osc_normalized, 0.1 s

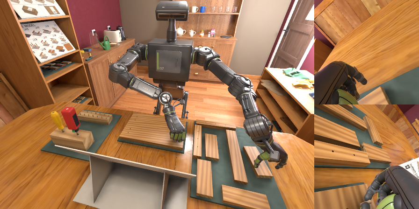R 505 127 810, 19 -3 -98, 69 72 12, 0, tips 18 37 107, 19 54 108, 7 45 63, -11 43 56, -22 41 51. L 582 510 841, -1 0 -100, 16 -99 0, 45, tips 15 -5 124, 15 -88 126, 6 -43 75, -9 -40 66, -22 -39 60. Base. Camera 1055 164 1397, -81 -20 -56, -24 97 0

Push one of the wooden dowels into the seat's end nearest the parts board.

[0.002, 0.000, -0.002, 0.000, 0.000, 0.000, 0.90, -0.003, -0.017, 0.000, -0.003, 0.023, -0.002, 0.000, 0.000, 0.000, 0.001, -0.005, 0.006, -0.006, 0.000, 0.002, 0.000, 0.000, 0.000, 0.000, 0.000, 0.000, 0.06, 0.000, 0.000, 0.000, 0.000, 0.000, 0.000, 0.000, 0.000, 0.000, 0.000, 0.000, 0.000, 0.000, 0.000, 0.000, 0.000, 0.000, 0.000]
